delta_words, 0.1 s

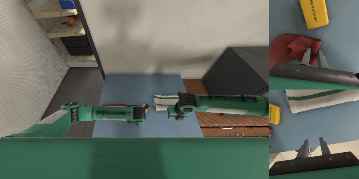R 244 620 223, -1 100 1, 100 1 -1, 34. L -4 732 253, -14 97 20, 55 24 -80, 22. Base. Head 0 54. Camera 1569, 0 81 58, 100 0 0

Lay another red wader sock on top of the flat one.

R right 0 L left 3 down 2 away 4 ccw 1 tipleft 1 close 10 B500500500
